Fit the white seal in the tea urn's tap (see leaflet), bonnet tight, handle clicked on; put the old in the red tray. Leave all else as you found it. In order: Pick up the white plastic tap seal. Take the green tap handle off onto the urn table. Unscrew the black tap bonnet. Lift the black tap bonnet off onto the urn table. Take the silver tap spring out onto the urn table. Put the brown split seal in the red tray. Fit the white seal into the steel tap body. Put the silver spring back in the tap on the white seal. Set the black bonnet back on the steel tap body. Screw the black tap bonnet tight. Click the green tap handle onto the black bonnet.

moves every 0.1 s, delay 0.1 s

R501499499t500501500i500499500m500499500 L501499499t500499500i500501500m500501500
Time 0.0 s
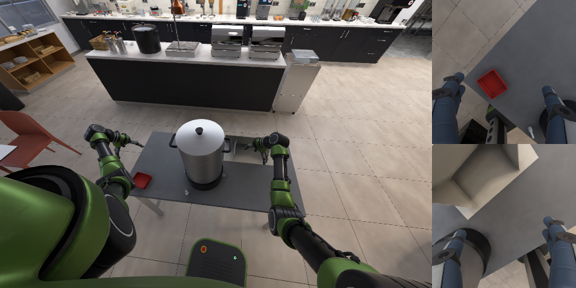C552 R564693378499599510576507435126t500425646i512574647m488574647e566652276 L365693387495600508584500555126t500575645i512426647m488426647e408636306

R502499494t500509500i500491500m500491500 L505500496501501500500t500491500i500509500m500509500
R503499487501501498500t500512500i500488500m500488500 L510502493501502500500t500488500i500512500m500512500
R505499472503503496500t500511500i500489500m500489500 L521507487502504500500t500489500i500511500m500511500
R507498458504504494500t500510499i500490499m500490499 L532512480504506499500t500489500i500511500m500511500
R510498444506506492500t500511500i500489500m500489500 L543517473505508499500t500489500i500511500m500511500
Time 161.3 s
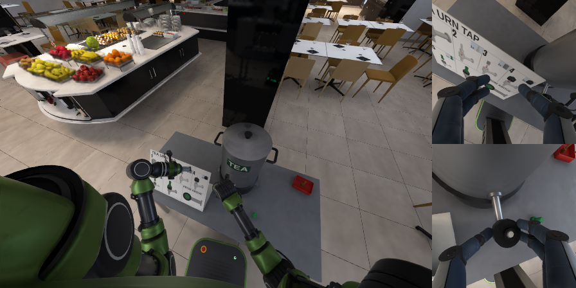C552 R521712325543589515583469453037t500474644i512529646m488528646e557664234 L459668337515590541598481504047t500533645i512468647m488468647e455663241

hold
R500499499500505500500
R500499500500509500500
R500499500500514500500
R500499500500517500500
R500499500501519500500
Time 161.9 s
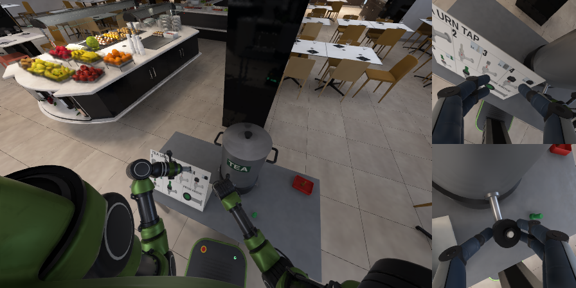C552 R521712325544589511578468446037t500474644i512529646m488528646e556664236 L459668337515590541598481504047t500533645i512468647m488468647e455663242

R500499500501519499500
R500499500501519499500
R500499500500518500500
R499500498500513500500t500527489m500472490
R499500497500508500500
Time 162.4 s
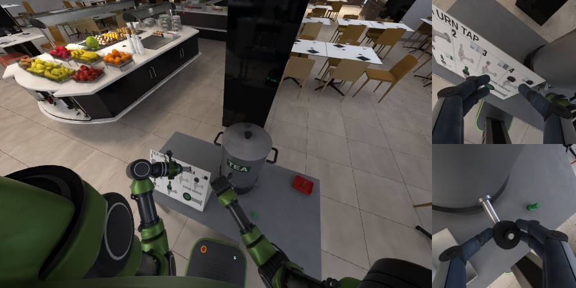C552 R522712326545589500562469428036t500475643i512527646m488529647e553663239 L459668337515590541598482504047t500533645i512468647m488468647e455663241

R498500497
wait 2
Rt500514496i500488497m500485496
Rt500499500i500500501m500499500
R498499497t500498500i500501500m500501500
Rt500497500i500502500m500502500
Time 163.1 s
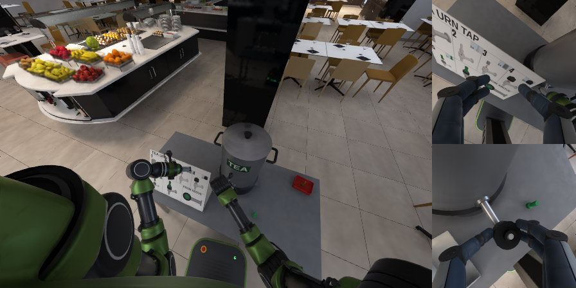C552 R522712326545589499559469426037t500475644i512528647m488530647e552663240 L459668337515590541598482504047t500533645i512468647m488468647e455663241

Rt500497500i500503499m500503500
Rt500494500i500506499m500506499
Rt500492501i500506499m500504499
Ri500504500
Rt500496502
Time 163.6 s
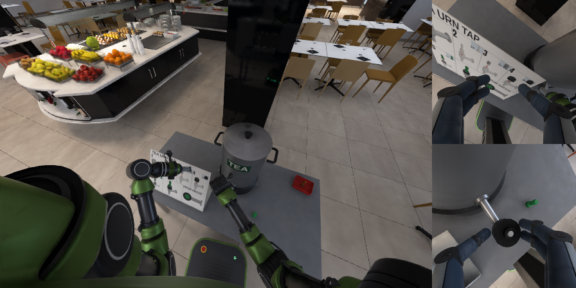C552 R522712326545589498558469425050t500468644i512534646m488535647e553663241 L459668337515590541598481504047t500533645i512468647m488468647e455663241

hold
hold
R500498499
R500495499
R500491499
R502484498
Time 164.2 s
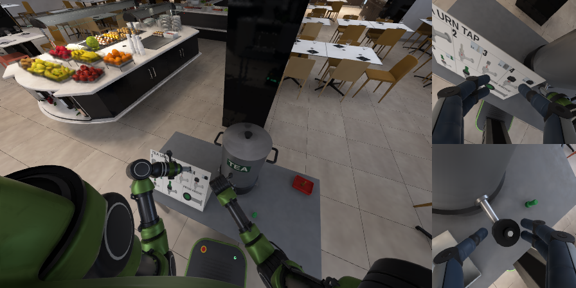C552 R522711326545589498558469425055t500464646i512536646m488536646e552663241 L459668337515590541598481504047t500533645i512468647m488468647e455663241

R503475497501499500500
R510466492504496500500
R519461485507491501500
R531462477509487501500
R542468471510483502500
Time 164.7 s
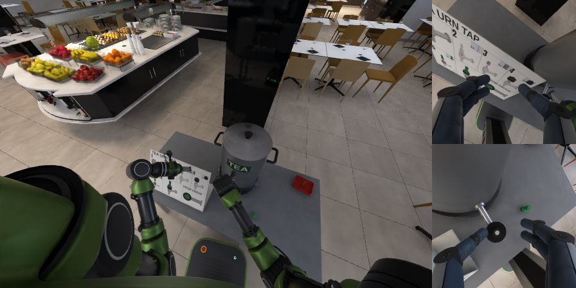C552 R526699323544589505563473427055t500464646i512536646m488536646e555664237 L459668337515590541598481504047t500533645i512468647m488468647e456663241

R546484469509481502500
R545507471508481504500
R538531476507480505500
R531550481507480507500
R528559482508480508500
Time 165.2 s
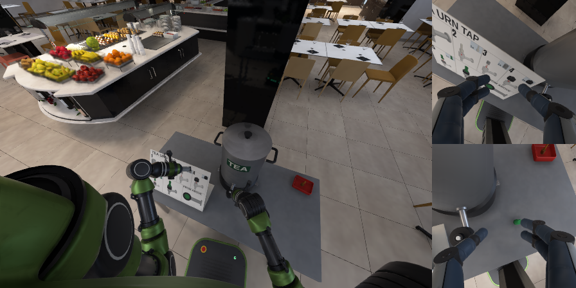C552 R542699313534590527582485445055t500464646i512536646m488536646e567661211 L459668338515590541598481504047t500533645i512468647m488468647e455663242

R529561480508481507500
R532559478508482506500
R534557477508482504500
R531549480508484503500
R523537484506488502500
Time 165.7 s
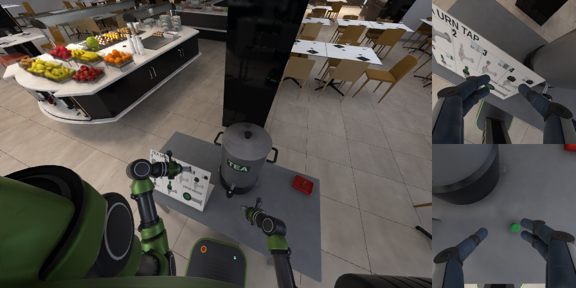C552 R555725305516589543595498469055t500464646i512536646m488536646e557655192 L459668338515590541598481504047t500533645i512468647m488468647e455663242

R515523490504492501500
R507511495502496500500
hold
hold
hold
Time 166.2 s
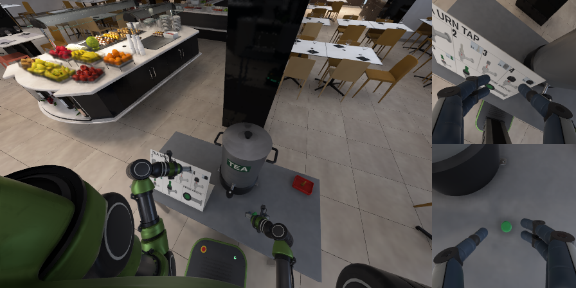C552 R560733301511586549598500478055t500464646i512536646m488536646e546655193 L459668337515590541598481504047t500533645i512468647m488468647e455663242

R501505502t500504500i500496500m500496500
R502511505t500512500i500488500m500488500
R503520506t500512500
R503525505t500503499i500498500m500498500
R502523503t500513496i500490498m500490498
R501517501t500503499i500499500m500499500
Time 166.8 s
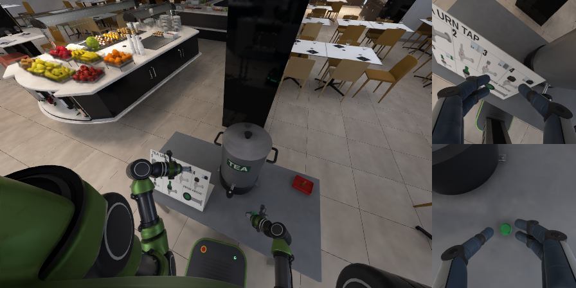C552 R561738303511586549598500478035t500474646i512526646m488526646e547656196 L459668338515590541598481504047t500533645i512468647m488468647e455663242

R500509500t500513497i500490498m500490498
Rt500497502i500500501m500500501
Rt500504499i500496499m500496499
Rt500494502i500502501m500502501
hold
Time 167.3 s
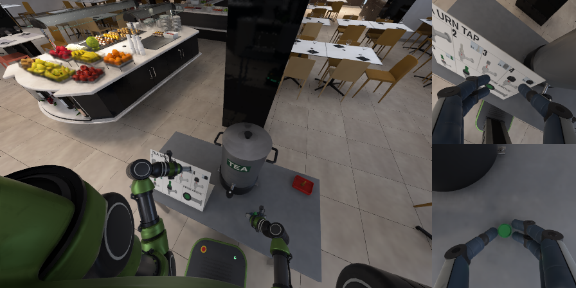C552 R561743303511586549598500478023t500481644i512521646m488521646e548657198 L459668338515590541598481504047t500533645i512468647m488468647e455663242

hold
Rt500503501i500496501m500496501
hold
Rt500505500i500495500m500495500
Rt500506500i500494500m500494500
